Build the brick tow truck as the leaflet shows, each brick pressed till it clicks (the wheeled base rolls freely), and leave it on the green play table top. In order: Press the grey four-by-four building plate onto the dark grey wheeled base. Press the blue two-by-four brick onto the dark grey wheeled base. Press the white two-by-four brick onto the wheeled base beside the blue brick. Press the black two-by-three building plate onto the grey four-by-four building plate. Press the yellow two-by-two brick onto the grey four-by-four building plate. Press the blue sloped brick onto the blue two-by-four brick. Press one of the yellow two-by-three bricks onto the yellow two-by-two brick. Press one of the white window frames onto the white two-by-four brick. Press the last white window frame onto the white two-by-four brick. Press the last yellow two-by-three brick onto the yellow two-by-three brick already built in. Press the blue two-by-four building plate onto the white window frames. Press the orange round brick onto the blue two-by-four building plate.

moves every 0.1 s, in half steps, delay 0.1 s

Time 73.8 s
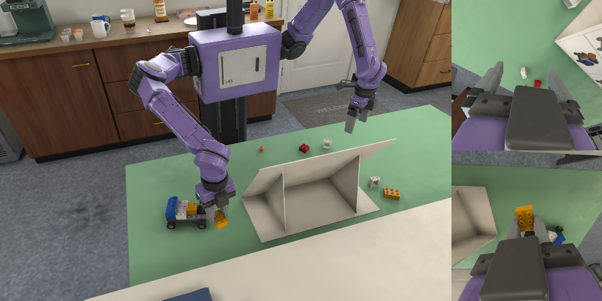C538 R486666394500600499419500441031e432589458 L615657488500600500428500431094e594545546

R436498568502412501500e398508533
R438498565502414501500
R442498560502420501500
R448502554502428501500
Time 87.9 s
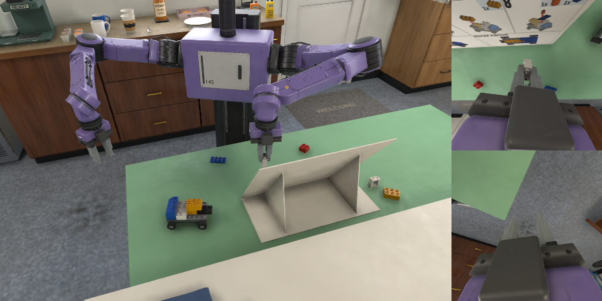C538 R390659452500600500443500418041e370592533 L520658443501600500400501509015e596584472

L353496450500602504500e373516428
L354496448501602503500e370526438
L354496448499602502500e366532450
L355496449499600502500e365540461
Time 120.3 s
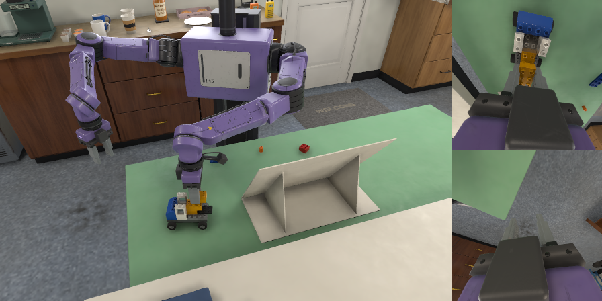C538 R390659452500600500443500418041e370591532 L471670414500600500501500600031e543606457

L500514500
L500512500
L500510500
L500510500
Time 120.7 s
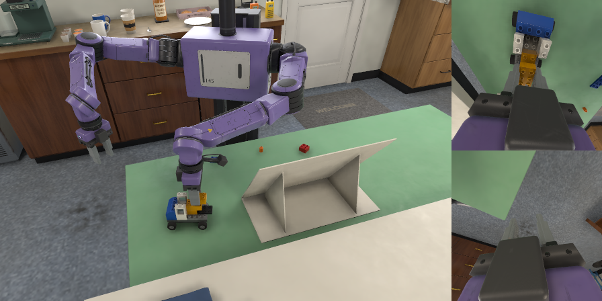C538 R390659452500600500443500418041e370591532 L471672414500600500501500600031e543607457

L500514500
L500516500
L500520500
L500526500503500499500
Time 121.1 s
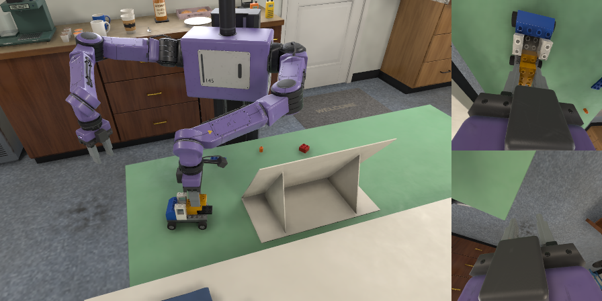C538 R390659452500600499443500418041e370591532 L471673414500600500501500600031e542608457

L500524500
L502520501
L504512502501500498500
L504504502
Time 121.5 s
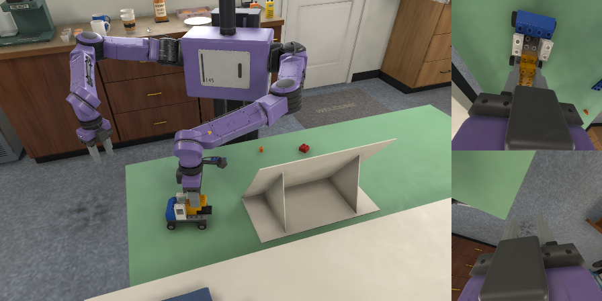C538 R390659452500600499443500418041e370591532 L471674414500600500501500600031e542608457

L502502501500500500500
hold
hold
hold
L502502501500500500515
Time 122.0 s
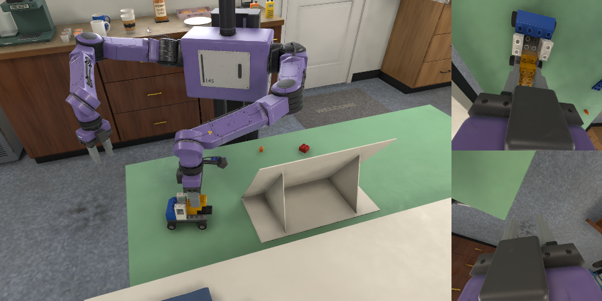C538 R390659452500600500443500418041e370591532 L471674414500600500501500600031e543608457

L502502501500500500510
hold
hold
L500496500
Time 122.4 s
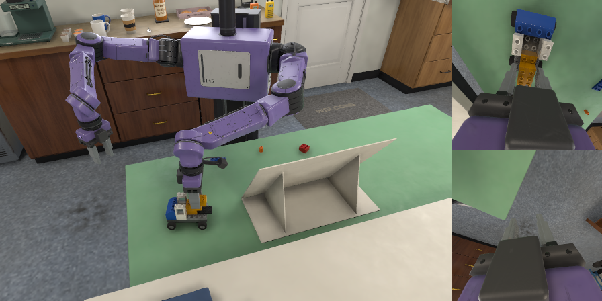C538 R390659452500600500443500418041e370591532 L471674414500600500501500600041e543608457

L500472500
L500442500e504480497
L500406500
L500384500
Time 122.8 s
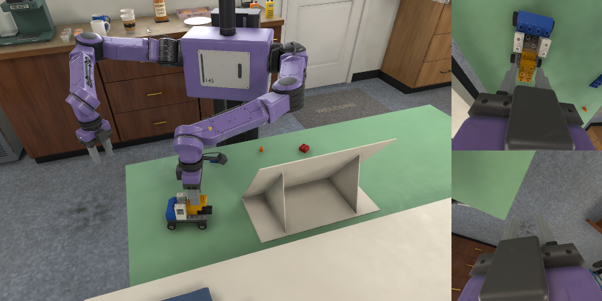C538 R390659452500600500443500418041e370590532 L471666414500600500501500600041e543605457

L500368500
L500362500e491436509
L500360500e485438512
L500362500e478442516
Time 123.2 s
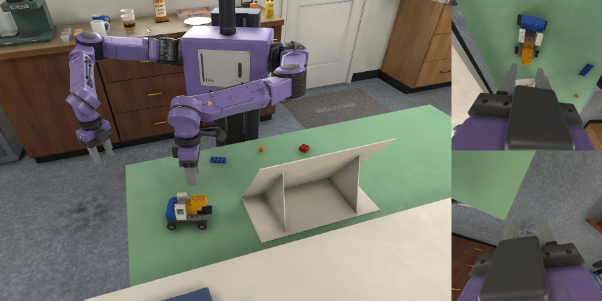C538 R390659452500600500443500418041e370591532 L471641414499600500501501600041e543594458

L499362502
L502368501
L501388503
L500414500
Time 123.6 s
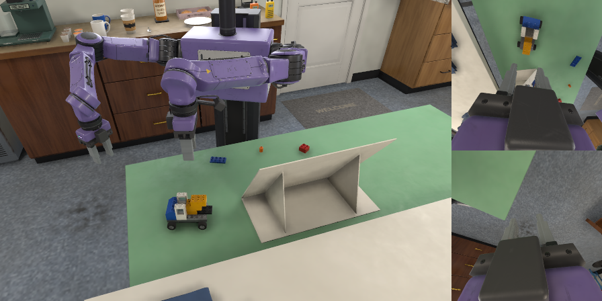C538 R390659452500600500443500418041e370591532 L471619414499600500501500600041e538583462

L500448500
hold
hold
hold
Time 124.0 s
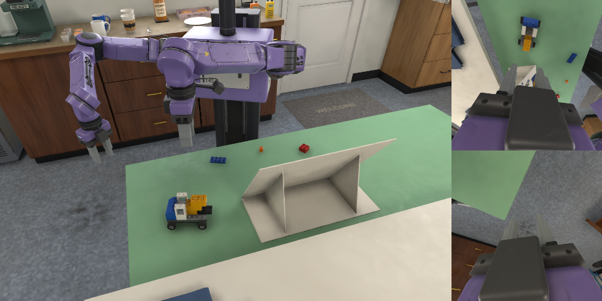C538 R390659452500600500443500418041e370591532 L471615414500600500501500600041e536580464

hold
B499500503
B496500512
B491500526
R504498500 B485499540
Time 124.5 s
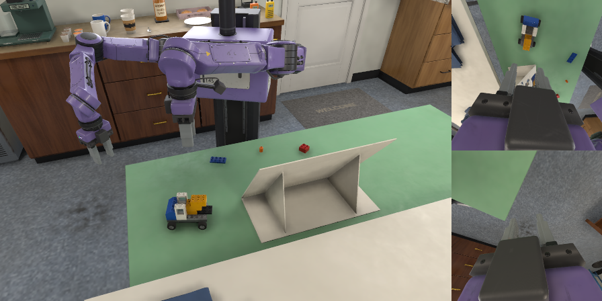C538 R392660450501600500445500416041e371591530 L474615414500600500499500600041e539580467

L508498502 B481499553
B478499562
R503498499 B476498568
B474498573
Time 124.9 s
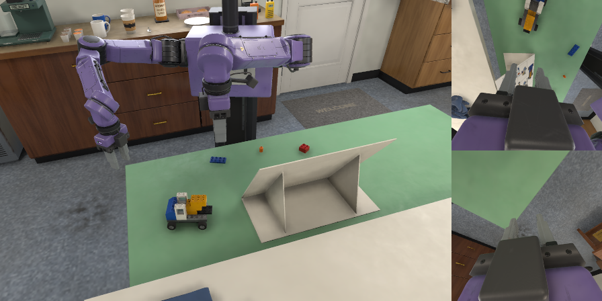C538 R413659443500600500459500409041e380591516 L500615420500600500483500599041e557580484

L502498501 B473498575
B473498574
B474498572
B476498565
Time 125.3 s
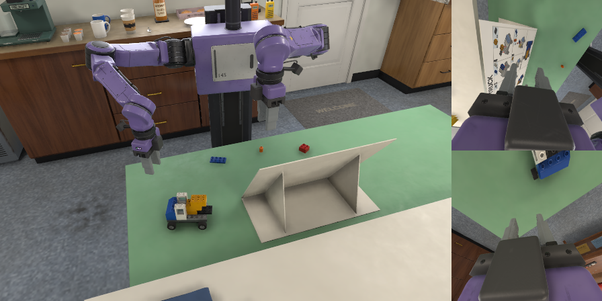C538 R446659437500600500484500401041e394591501 L536614437500600499459500591041e573580510

B479499556
B483499546
L496500498 B487499535
R498502499 B492500522
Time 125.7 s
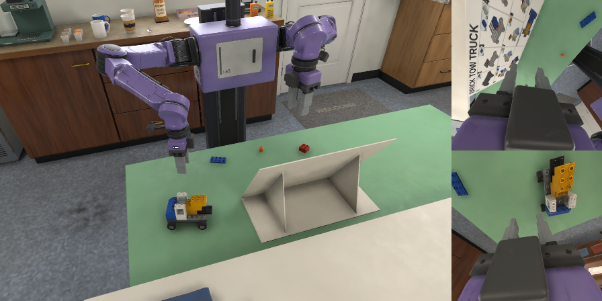C538 R464659438500600500497500400041e404591494 L553614450500600499447500585041e581580528

L496502498
R496502500 L495502497
hold
hold
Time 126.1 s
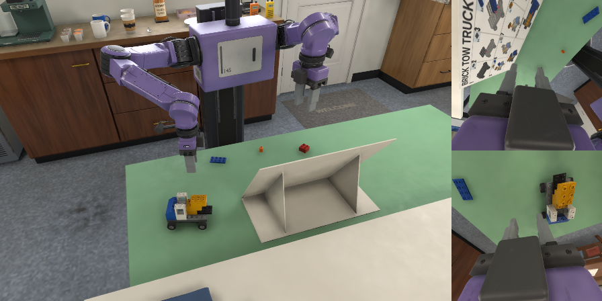C538 R466659438501600500499500400041e405591494 L555615452500600500445500584041e581580530

hold
hold
hold
hold
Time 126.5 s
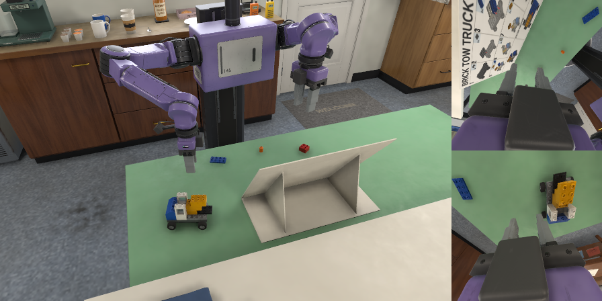C538 R467659438500600500499500400041e405591494 L555615453500600499445500584041e581580530

R505502516500486500500
R515504537500470500500
R524506564500448500500
R530510582500432500500
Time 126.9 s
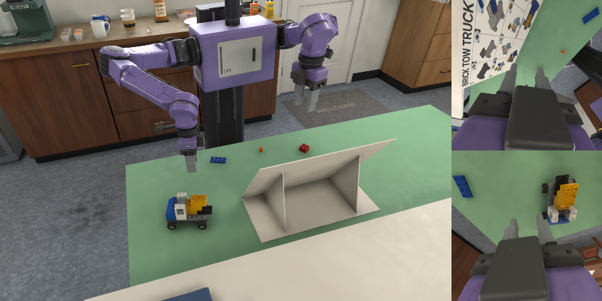C538 R469660443500600500514500401041e403591495 L555615452500600500445500584041e581580530

R535512594500422500500
R537514600500416500509
R538514602500414500500e490514506
R538514602502414501517e495512502
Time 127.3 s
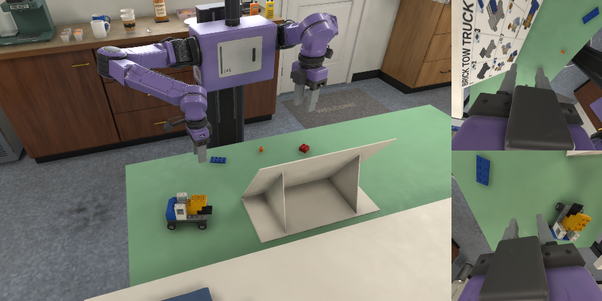C538 R474662457500600499552499415050e401593497 L555615452500600500445500584041e581580530

R538514602502416501500e499510497
R538514602502416501510e505504494
R538516602500416500500e512502490
R536522597500418500511e519504485
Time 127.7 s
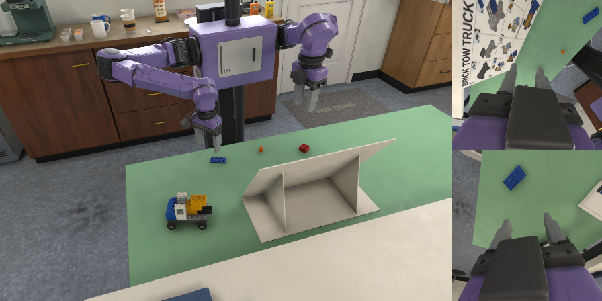C538 R480664475500600500587500451069e401594496 L555615452500600500445500584041e581580530

R528546577500436500500e523514480
R520572553503456499500e523524478
R511584528503478499500e522530480
R505576512e517528484
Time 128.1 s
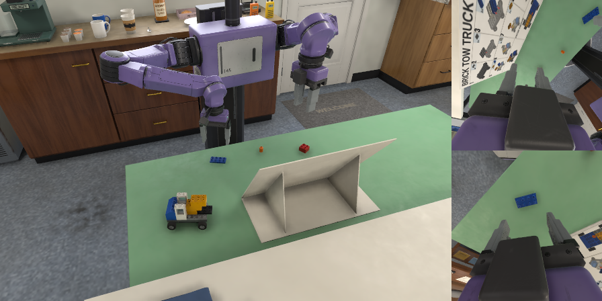C538 R485673487499600500599501485080e405597492 L555614453500600499445500584041e581580530

R501558503e507520490
R499540502498500499505e503514495
Re501510498
R500508500500500500497
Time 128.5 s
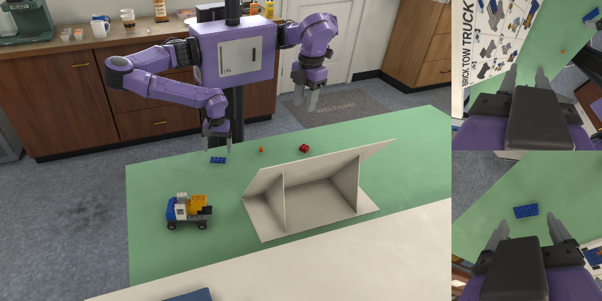C538 R485682488500600500599500487085e407600491 L555615452500600500445500584041e581580530

R500502500
hold
hold
hold
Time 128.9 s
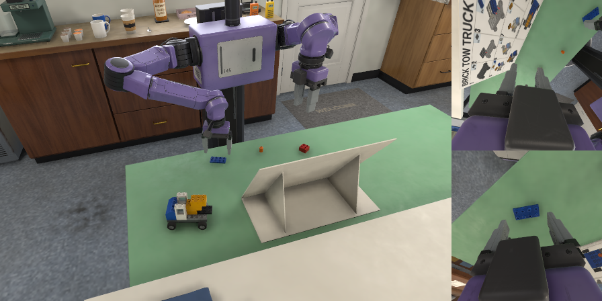C538 R485683488500600500599500487082e407600491 L555615453500600499445500584041e581580530

hold
R500520500
R499538502
R499550502
R499550502498500499500
R499540502
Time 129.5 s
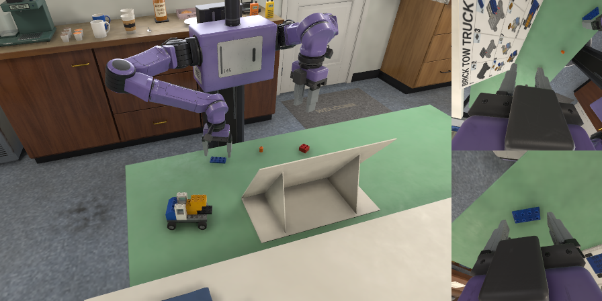C538 R485690488500600500599500487082e408602489 L555615452500600500445500584041e581580530

R499530502
R500518500
hold
hold
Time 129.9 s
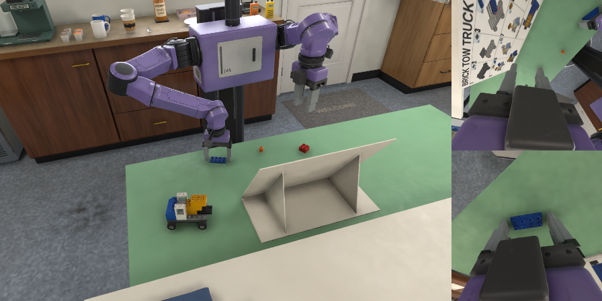C538 R485694488500600500599500487082e409604488 L555615452500600499445500584041e581580530

hold
R500500500500500500469
hold
hold
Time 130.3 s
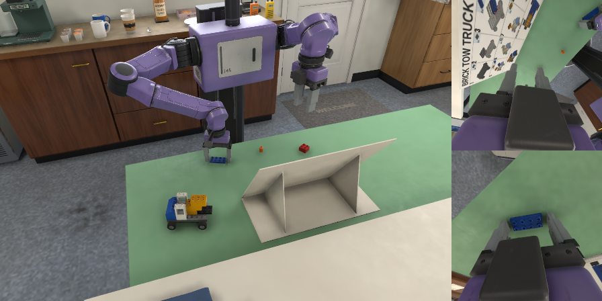C538 R485694488500600500599500487063e409604488 L555615453500600500445500584041e581580530

hold
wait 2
R499472502
R500440500e480482512
R500398500
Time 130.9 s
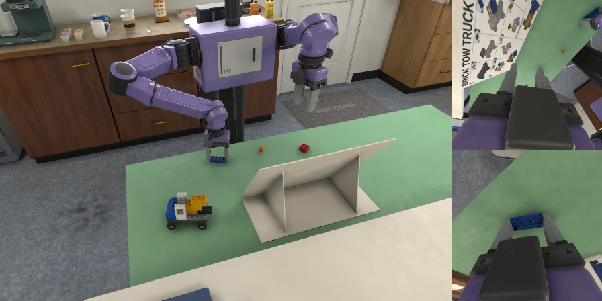C538 R485688488500600500599500487063e408603489 L555615452500600500445500584041e581580530

R497374496502504501500
R489370472502516501500
R481382441502534501500
R467418402502554501500e474480525
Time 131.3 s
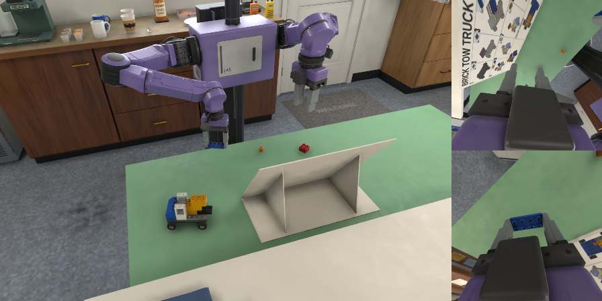C538 R483668482501600500597499475063e403595494 L555615453500600499445500584041e581580530

R457450373500572500500e482492518
R448474355499582502500e495498506
R447484348499586502500e504496497
R447486348499586502500
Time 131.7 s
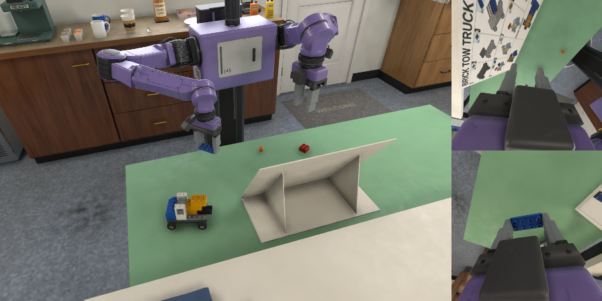C538 R475663458500600501575500434063e401594496 L555614452500600499445500584041e581580530

R447486348499586502500
R448486350497584501500
R450486356497580501500
R454488366497574501500
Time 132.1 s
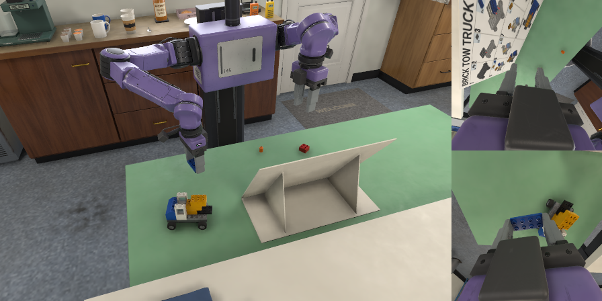C538 R466661433500600501536501407063e406592492 L555615452500600499445500584041e581580530

R458492380497566501500
R464504399497558501500e549506469
R472516418497546501500e542514474
R482532446497532501500
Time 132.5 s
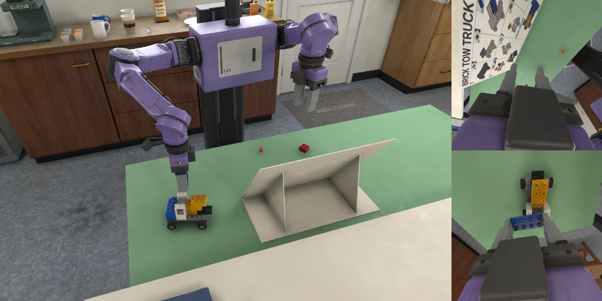C538 R460661417500600501504501400063e415592487 L555615452500600499445500584041e581580530

R489542468
R496538487497508501500
R498530495
hold
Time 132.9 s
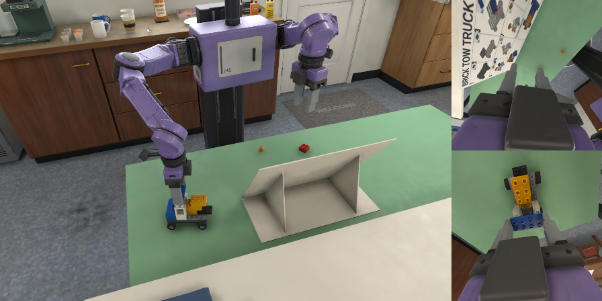C538 R459667414500600500498500400063e418594485 L555615452500600500445500584041e581580530

hold
hold
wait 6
R499506502
R499510502
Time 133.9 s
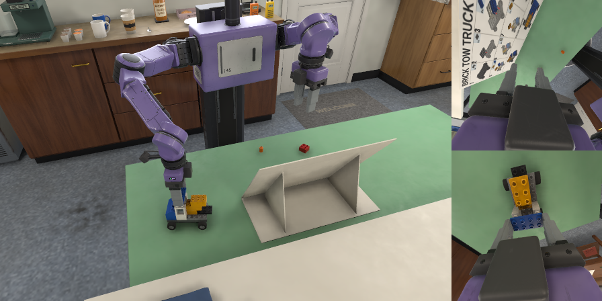C538 R459668414500600500498500400063e418595485 L555615452500600500445500584041e581580530

R497514501
R500512500
R500510500
R500510500
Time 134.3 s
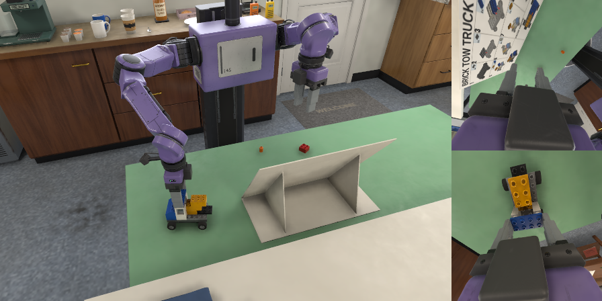C538 R459670414500600500498500400063e418595485 L555615452500600500445500584041e581580530

R500514500
R500518500501500498500
R499522502503500499500
R499528502
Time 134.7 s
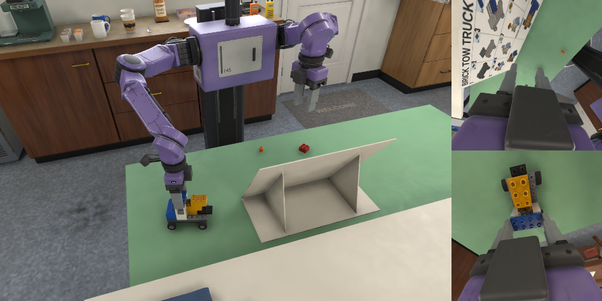C538 R459671414501600500498500400063e418596484 L555614453500600499445501584041e581580530

R497530501
R497528501
R498512499
R497502501500500500500
